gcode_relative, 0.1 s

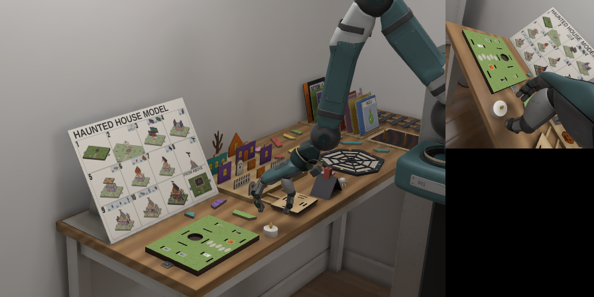R 233 -373 869, 0 0 -100, 39 -92 0, 49, tips 14 15 124, 21 79 125, 4 79 125. Base. Camera 1603 437 1620, -76 -54 -35, -59 81 3

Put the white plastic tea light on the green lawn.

G91 G1 X5.1 Y1.2 Z-10.2 A0.0 B0.0 C1.0 S49.5
